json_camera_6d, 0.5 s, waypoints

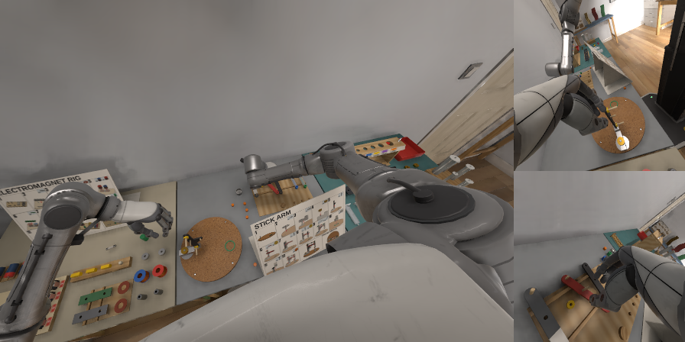R 65 38 950, 5 65 76, 76 -52 39, 32, tips 15 26 134, 26 74 135, 6 74 135, -11 43 71. L -311 199 548, 8 75 66, -93 30 -23, 11, tips 16 -37 134, 24 -64 135, 7 -64 135, -11 -65 131. Base. Head -24 52. Camera 850, 0 -61 -79
{"right": {"position": [0.065, 0.038, 0.950], "rotation": [-0.651, -0.555, 0.518, 0.757, -0.524, 0.390], "gripper": 0.032, "thumb": [0.015, 0.026, 0.134], "index": [0.026, 0.074, 0.135], "middle": [0.006, 0.074, 0.135], "ring": [-0.011, 0.043, 0.071]}, "left": {"position": [-0.311, 0.199, 0.548], "rotation": [0.367, 0.590, -0.719, -0.927, 0.296, -0.230], "gripper": 0.011, "thumb": [0.016, -0.037, 0.134], "index": [0.024, -0.064, 0.135], "middle": [0.007, -0.064, 0.135], "ring": [-0.011, -0.065, 0.131]}, "base": [0.000, 0.000, 0.000], "head": [-0.420, 0.908]}

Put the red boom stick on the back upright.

{"right": {"position": [0.067, 0.072, 0.993], "rotation": [-0.623, -0.586, 0.518, 0.781, -0.491, 0.385], "gripper": 0.031, "thumb": [0.014, 0.026, 0.134], "index": [0.026, 0.074, 0.135], "middle": [0.006, 0.074, 0.135], "ring": [-0.011, 0.043, 0.071]}, "left": {"position": [-0.311, 0.199, 0.548], "rotation": [0.367, 0.590, -0.719, -0.927, 0.297, -0.230], "gripper": 0.011, "thumb": [0.017, -0.037, 0.134], "index": [0.024, -0.065, 0.135], "middle": [0.007, -0.064, 0.135], "ring": [-0.011, -0.065, 0.131]}, "base": [0.000, 0.000, 0.000], "head": [-0.421, 0.908]}
